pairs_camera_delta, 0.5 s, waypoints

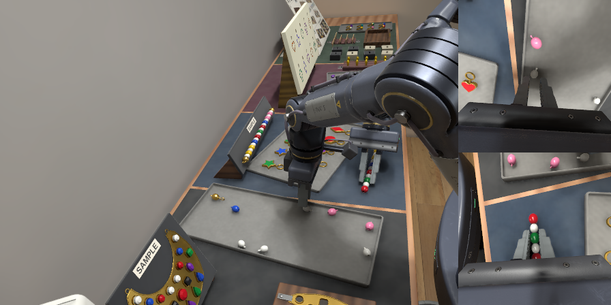R 344 64 909, -15 99 3, -87 -15 46, 15. L 172 103 838, 8 82 57, -41 55 -73, 18. Base. Camera 1440, -14 -84 -53

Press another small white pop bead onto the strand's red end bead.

R: position x=+0 y=+0 z=+0 rotation rx=+0.1 ry=-0.1 rz=+0.3 grip=-15 | L: position x=+4 y=+22 z=+13 rotation rx=-0.1 ry=-0.3 rz=-0.1 | base forward=+0 left=+0 turn_left=+0.0
